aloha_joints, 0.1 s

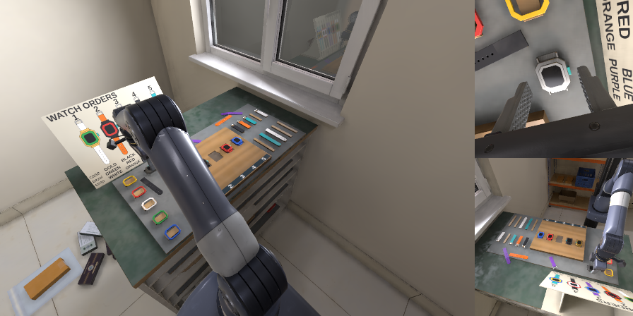R joints 3 58 53 0 70 -95, 655 -31 908, -1 0 -100, 100 4 -1, 56. Torso joints 503. Base. Head -43 46. Camera 0 98 1530, 50 -48 -72, -69 -73 0
[0.053, 1.010, 0.919, 0.000, 1.218, -1.663, 0.51, 0.503, 0.000, 0.000, 0.000, -0.759, 0.808]

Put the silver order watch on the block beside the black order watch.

[0.054, 1.033, 0.934, 0.000, 1.179, -1.663, 0.51, 0.503, 0.000, 0.000, 0.000, -0.759, 0.808]
